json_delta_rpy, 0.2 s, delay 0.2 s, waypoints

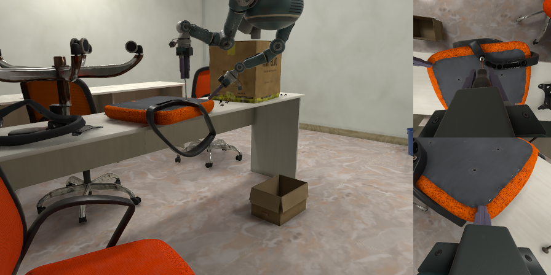R 305 131 832, 46 53 -71, 76 -65 0, 0. L 243 352 965, 0 0 -100, -25 97 0, 30. Camera -1031 1351 1075, 72 -64 -25, -67 -74 -1

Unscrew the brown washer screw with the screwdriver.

{"right": {"position": {"x": -0.7, "y": -0.3, "z": -10.9}, "rotation": {"roll": -0.5, "pitch": 0.9, "yaw": -0.1}}, "left": {"position": {"x": -0.4, "y": 0.9, "z": 3.0}, "rotation": {"roll": 0.1, "pitch": 0.1, "yaw": -53.6}, "grip": 0.00}}
